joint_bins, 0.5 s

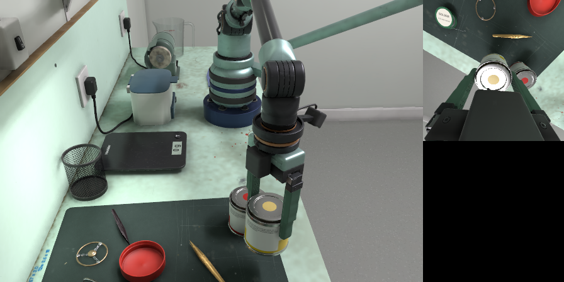R joints -46 58 47 75 61, 398 410 124, 0 0 -100, -26 -97 0, 71. Camera 780 643 544, -62 -58 -54, -68 73 0

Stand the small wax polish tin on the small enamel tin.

133 48 235 102 123 194
